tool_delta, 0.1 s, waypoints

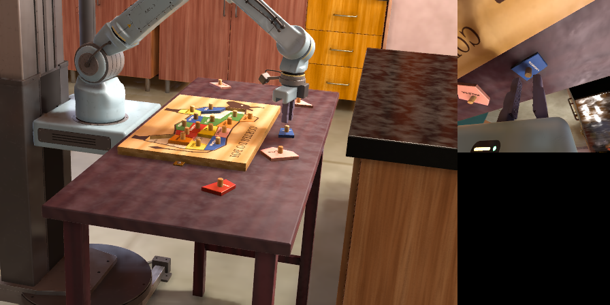R 189 525 1724, -1 100 0, 47 0 88, 20. Base. Camera 575, 2 35 94, 100 -5 0

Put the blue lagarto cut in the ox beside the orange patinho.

R501500501500500498500 B500500500
